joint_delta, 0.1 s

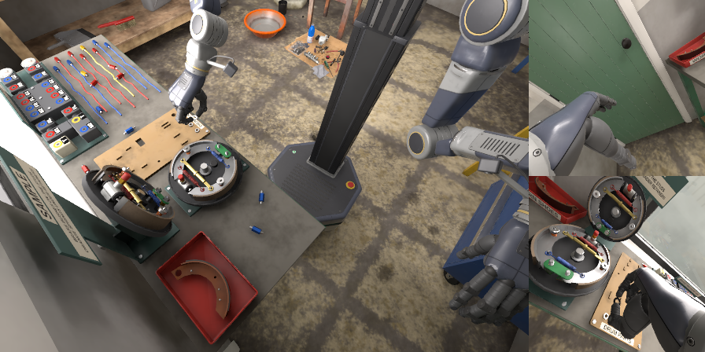R joints 76 94 -124 119 31 -44 84, 418 -303 86, 0 0 -100, 99 -14 0, 5, tips 17 33 106, 18 60 108, 6 45 65, -10 42 58, -22 41 52. L joints 58 17 -12 113 39 -86 -32, 443 404 164, 29 0 -96, -96 0 -29, 96, tips 15 12 123, 21 -106 124, 4 -106 125, -13 -107 122, -28 -104 102. Torso joints 603. Base. Camera 700 138 640, -40 -27 -88, -59 81 2

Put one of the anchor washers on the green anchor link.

R405464524511494399558495t500503498i501496498m500500500r500500500l501500500 L500499500500500501499500
